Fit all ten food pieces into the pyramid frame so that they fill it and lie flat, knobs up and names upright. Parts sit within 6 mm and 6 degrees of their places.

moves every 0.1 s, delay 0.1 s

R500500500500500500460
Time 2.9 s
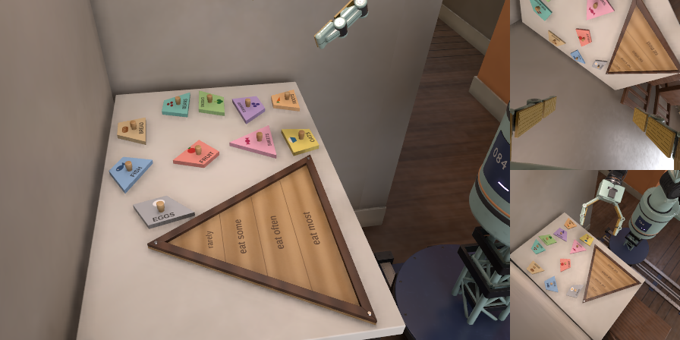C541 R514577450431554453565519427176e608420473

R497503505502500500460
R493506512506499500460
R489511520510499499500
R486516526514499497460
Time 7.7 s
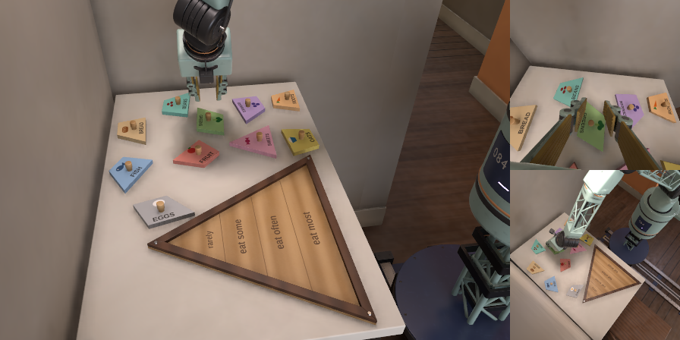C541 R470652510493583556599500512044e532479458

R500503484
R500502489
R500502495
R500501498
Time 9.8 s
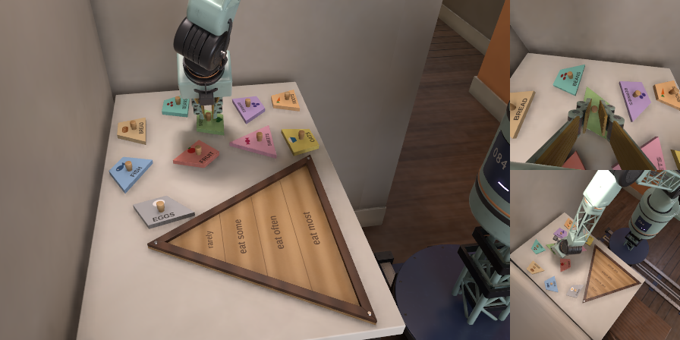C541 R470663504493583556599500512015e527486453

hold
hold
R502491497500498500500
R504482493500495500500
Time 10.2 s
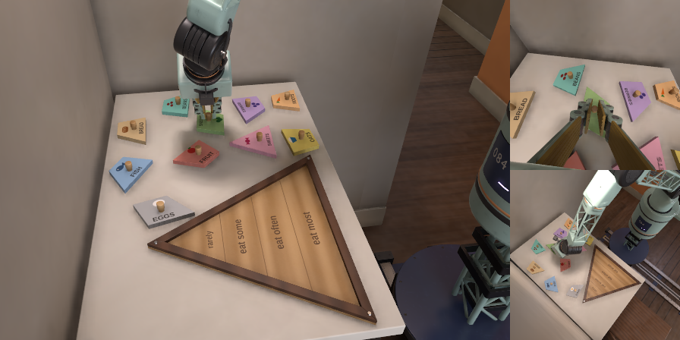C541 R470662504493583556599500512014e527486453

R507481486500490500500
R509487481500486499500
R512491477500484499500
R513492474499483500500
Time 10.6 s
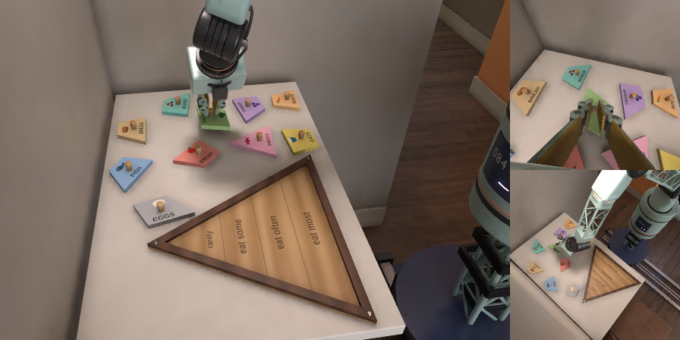C541 R474655497483582554596500530014e532477450

R514495474499482499500
R514496474499481499500
R514498474499482499500
R513498474499482500500
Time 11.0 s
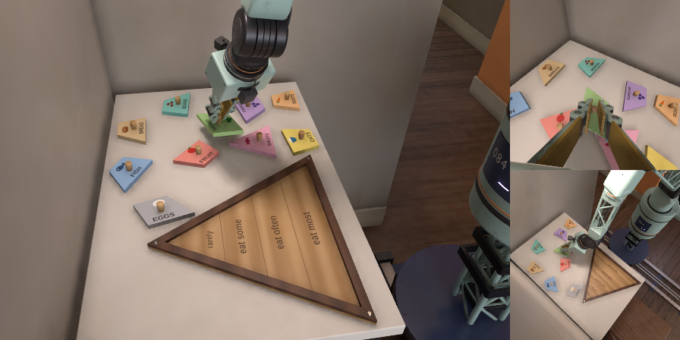C541 R480653486469582547583500555014e537470445

R513498474499481499500
R514498475499481499500
R513498475499481499500
R513498474499481500500
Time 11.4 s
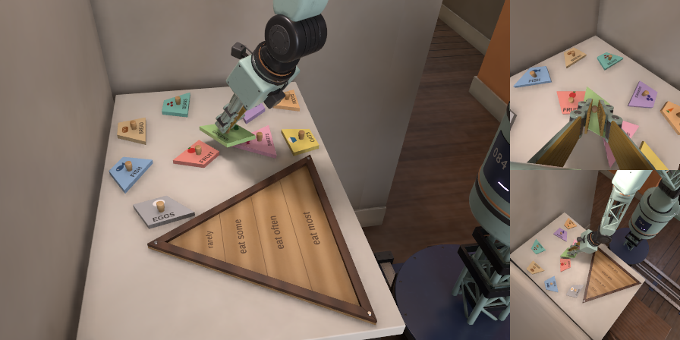C541 R486652474457582537564499577014e541466443

R513499474499481500500
R513499474499481500500
R512499474498481499500
R513499474498481499500
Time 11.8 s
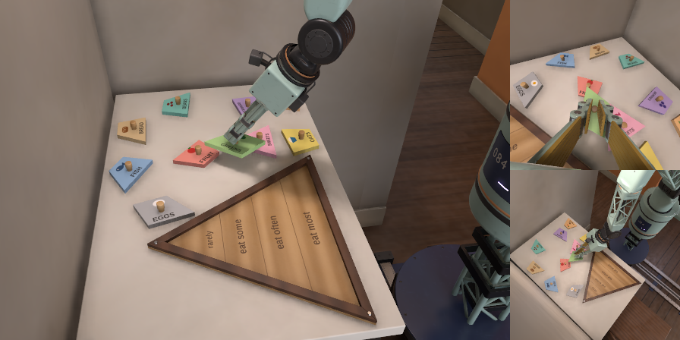C541 R492651462448582524540499592014e542464442

R513500475498480500500
R512500475499480500500
R512499475498480500500
R512500475498480500500
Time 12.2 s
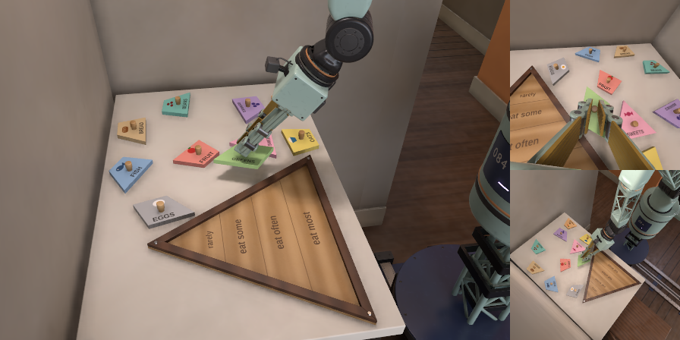C541 R499651449444583506509499600014e543463444

R512499475498480500500
R512500474498480500500
R513500474499480500500
R513500475499480500500
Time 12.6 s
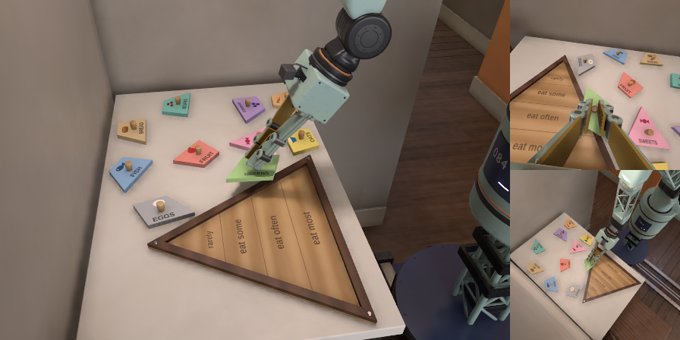C541 R505650439444583492483499599014e543463446

R512500475498480499500
R512500475498480499500
R512500475498480499500
R512500475498480500500
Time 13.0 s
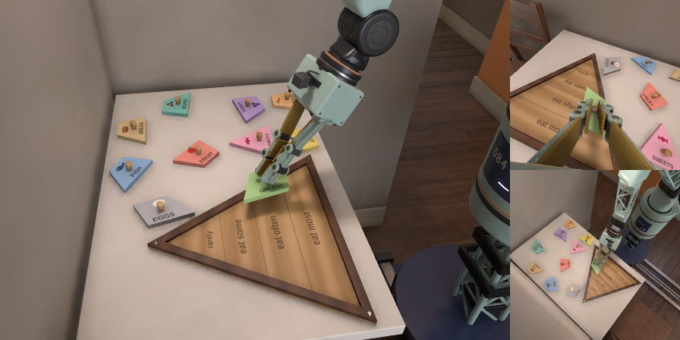C541 R511650427450583476456499590014e543462447

R512500475498480500500
R511500475498480500500
R512500475499480500500
R512501475499480499500
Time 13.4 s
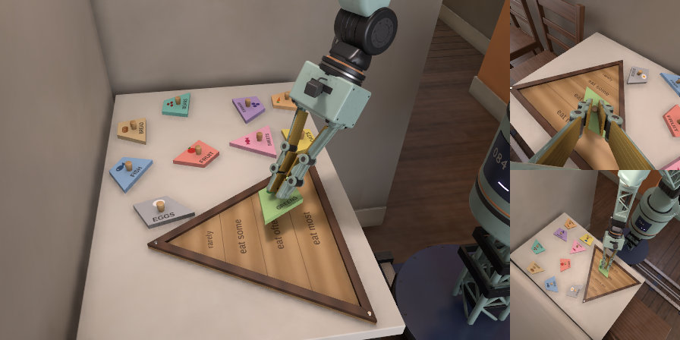C541 R518650414460583461429499570014e544462447

R512501475499480499500
R512500475499481500500
R511500475498481500500
R512501474499480500500
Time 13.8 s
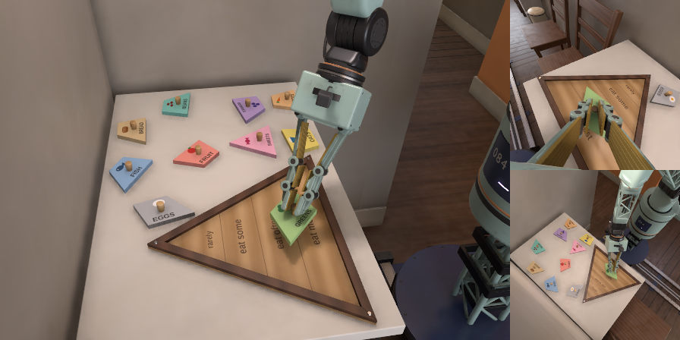C541 R524650404471583452414499550014e544462445

R512501475499480500500
R512501474499481500500
R512502475499481499500
R511502474499481499500
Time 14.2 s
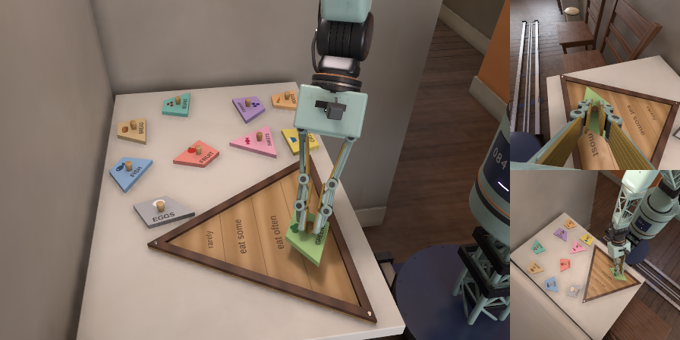C541 R531651391489583445402500520014e543463437

R511503474499481500500
R511503474499481500500
R511504478499483500500
R509505482499486500500
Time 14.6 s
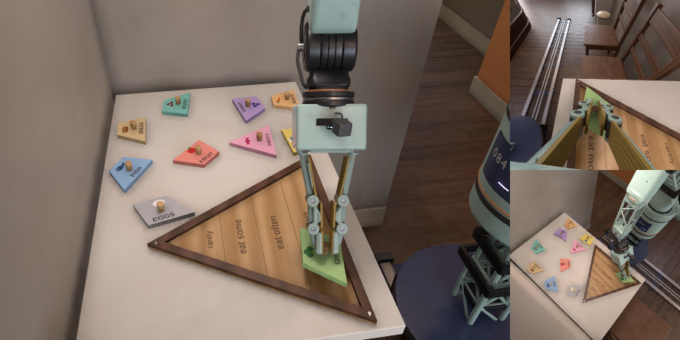C541 R536652381503583444400500494014e543464430

R506507487499491500500
R504508492500495500500
R501505496
R500501499500499500500
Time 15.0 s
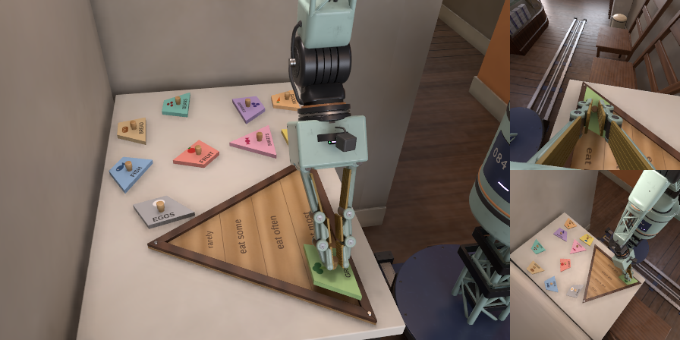C541 R539655376510583445402500482014e541467425

hold
R499500500
hold
R500504500
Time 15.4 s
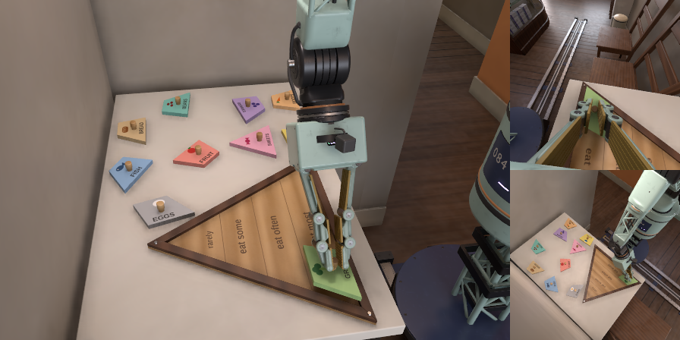C541 R538655376511583445402500481014e540468424

R501507501
R500509501
R500509501
R500508500
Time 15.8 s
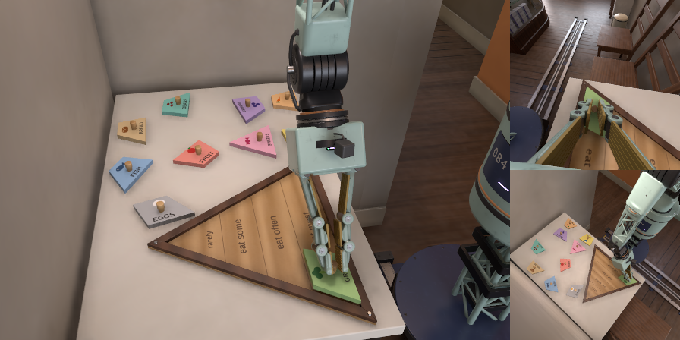C541 R538658376511583445402500481014e538470424

R501506499
R501503499
R501502499500500500529
hold
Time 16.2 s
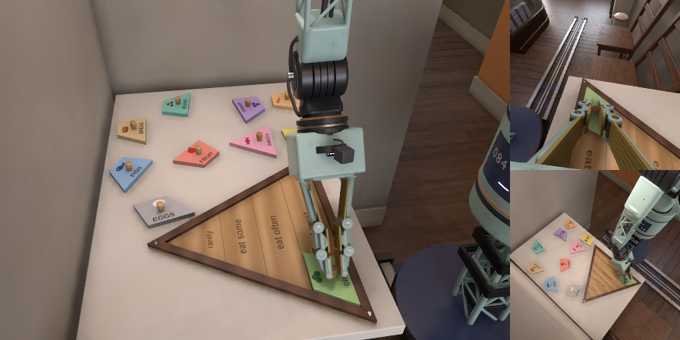C541 R539661376511583445402500481014e536473424

hold
hold
hold
hold
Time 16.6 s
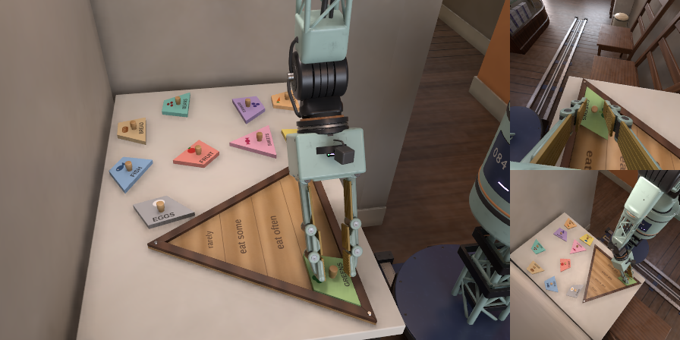C541 R539661376511583445402500481044e536473424

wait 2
R498492505500502500500
R496484511500504500500
R494483523501509500500
R490488533501514500500
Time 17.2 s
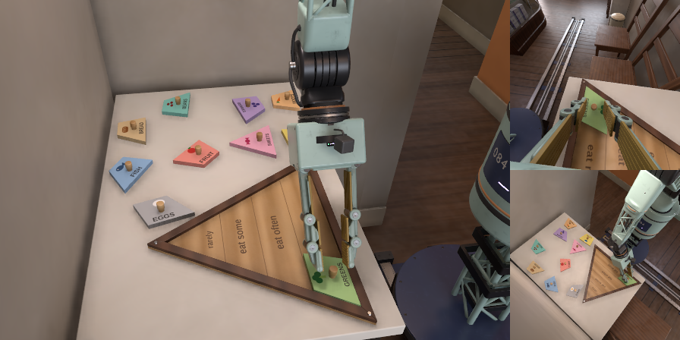C541 R538656380508583445401500486044e538470426

R488491541501516500500
R487494544502518500500
R488496545502518500500
R489497545502518500500
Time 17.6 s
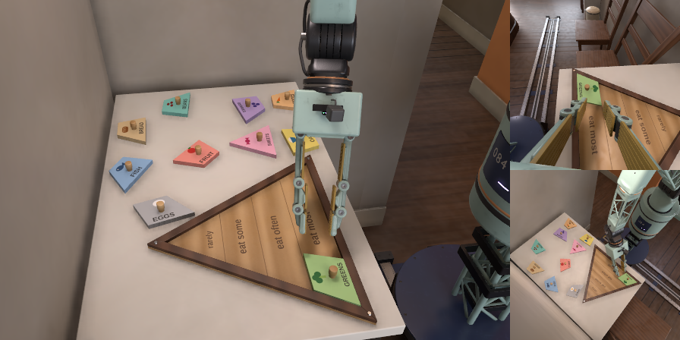C541 R532653398494584446401500512044e542464441

R490498545502518499500
R490498544503519499500
R491498545503519500500
R491498544503519500500
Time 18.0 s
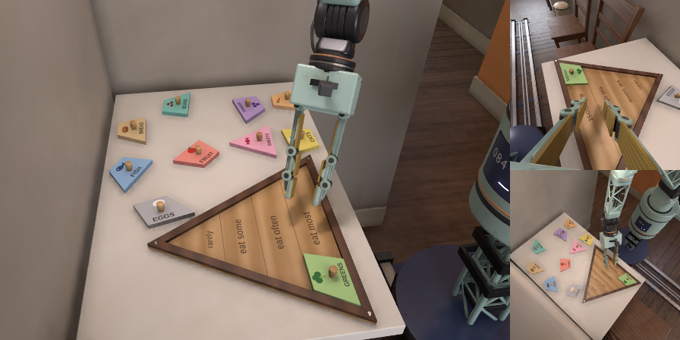C541 R528652417480585451408501539044e544462457

R491499545503518499500
R493499544503518499500
R493499545503519499500
R494499545503519499500
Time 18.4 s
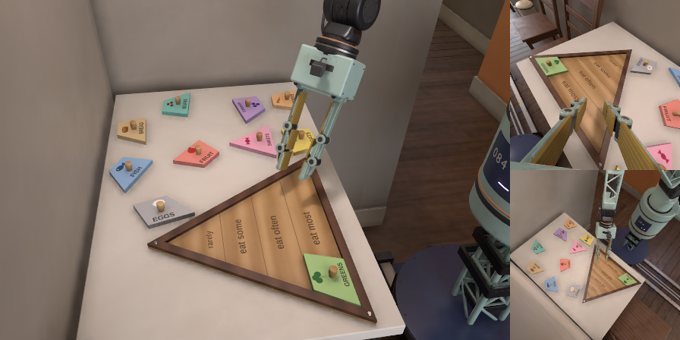C541 R524651437469586459422501563044e548461470

R495499544502519499500
R495500544502519499500
R496500544503519499500
R497500545503519499500
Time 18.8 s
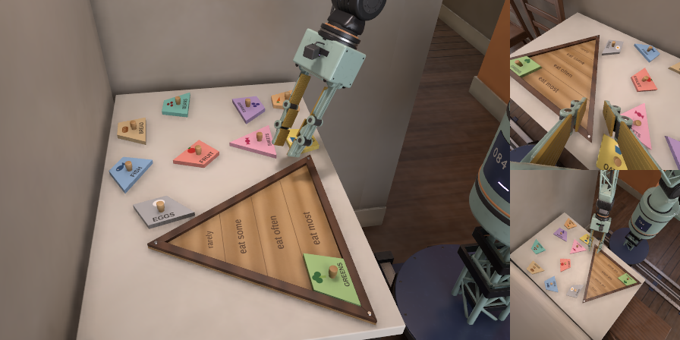C541 R522651457460587470443502582044e553459482

R498499545503519498500
R497500544503519498500
R498500544503519498500
R500500544502519499500
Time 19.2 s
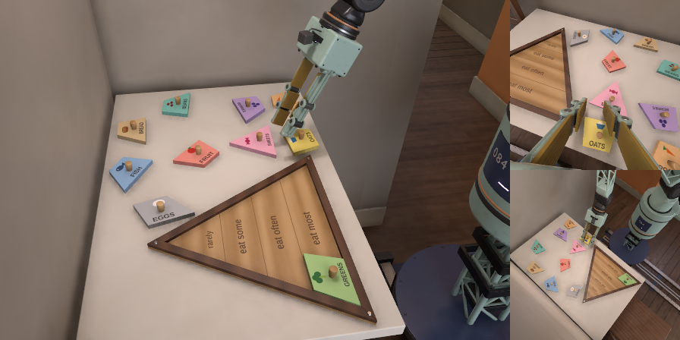C541 R521651476456588483468502595044e557458490

R501499544502520499500
R501500544502520498500
R501500544502519498500
R502500545503519498500
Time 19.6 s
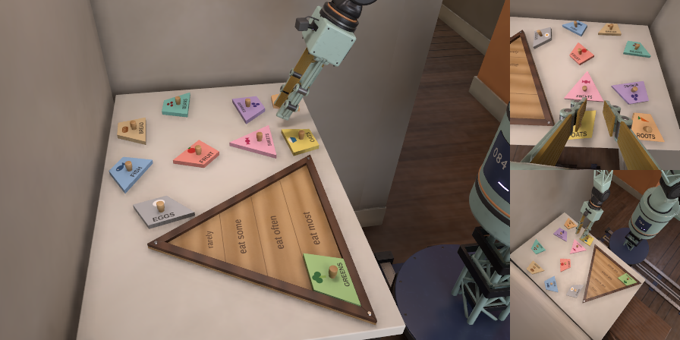C541 R521651496455589496496503600044e561457497

R502500544502519498500
R503501543502519498500
R504501544502519498500
R505502542502519498500
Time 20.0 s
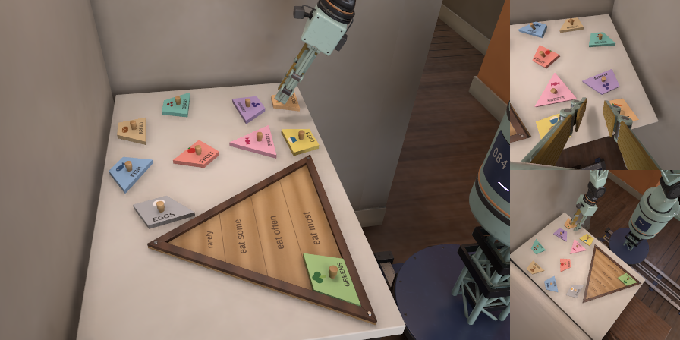C541 R523651515458590508523502597044e565457503

R505502538502517498500
R504503531502515498500
R503504522502511499500
R501505514502507499500
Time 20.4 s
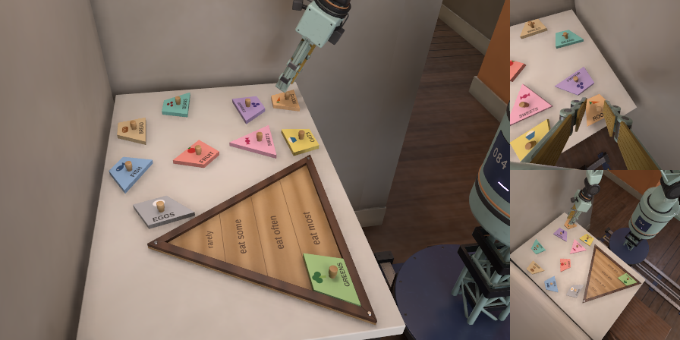C541 R525653532463591518547502589044e568458509

R500504507
hold
hold
R499507499
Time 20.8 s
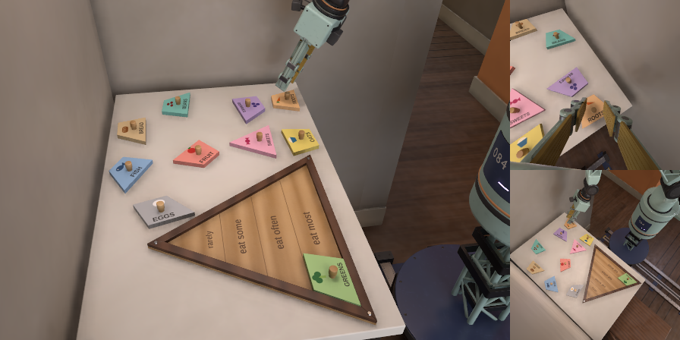C541 R525654533464591520549500587044e567459510

R500515500
R500519500
R500516500
R500512500
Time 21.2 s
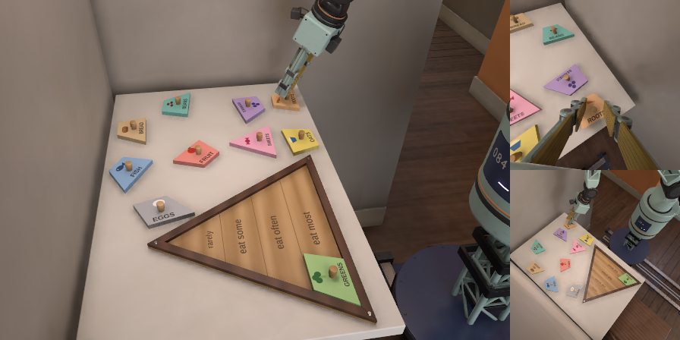C541 R525660533465591520549500587044e563464511

R500508500
R500503500
hold
hold
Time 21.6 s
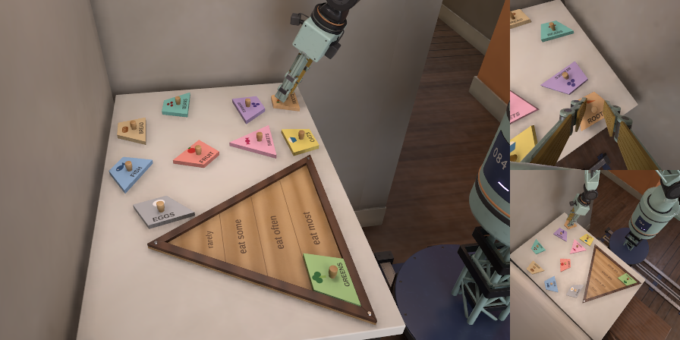C541 R525663533464591520549500587044e560467513

R500500500500500500460
R500500500500500500460
R500500500500500500460
R500500500500500500468
hold
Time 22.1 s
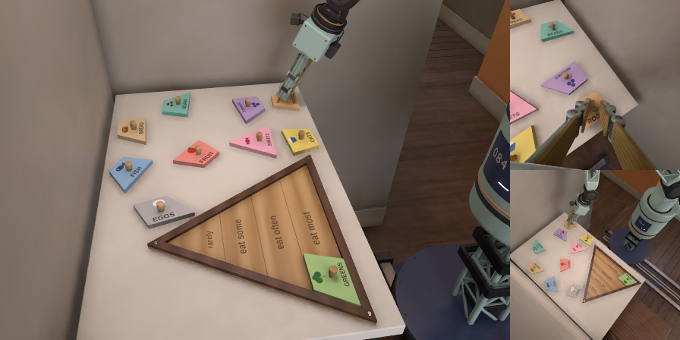C541 R525663533464591520549500587015e560467513

hold
hold
hold
R499491497
R498482491
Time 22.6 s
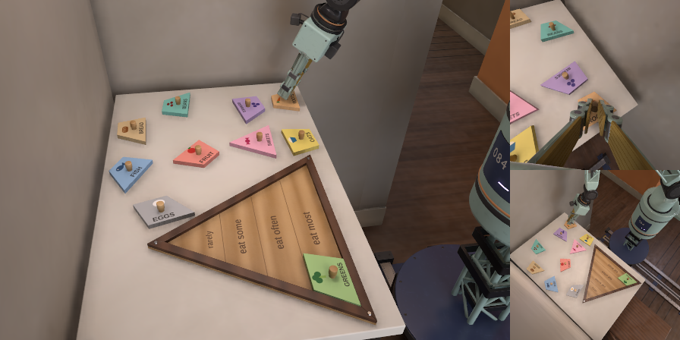C541 R525662533464591520549500587014e560467513

R496479478
R493483465
R491488455
R491492449500499500500
